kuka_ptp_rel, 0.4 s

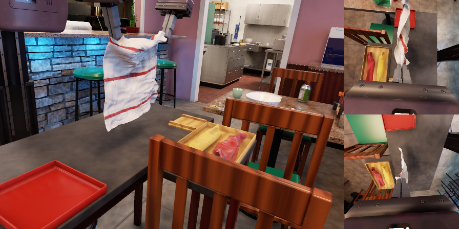R joints 116 29 -105 91 -70 31 68, 521 -47 355, 0 31 -95, -100 0 0, 1. L joints 118 51 -110 95 -72 35 -130, 519 186 356, 0 -42 -91, -100 -1 0, 2. Torso joints 809. Base. Camera 964 -519 379, -46 82 -33, 85 51 8

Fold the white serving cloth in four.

R: PTP_REL {A1 -1.13, A2 -1.15, A3 -1.08, A4 -2.95, A5 0.61, A6 -0.03, A7 -1.96}
R: GRIP(0.0)
L: PTP_REL {A1 -1.36, A2 -1.49, A3 -0.86, A4 -3.04, A5 0.88, A6 0.06, A7 -1.72}
L: GRIP(0.0)
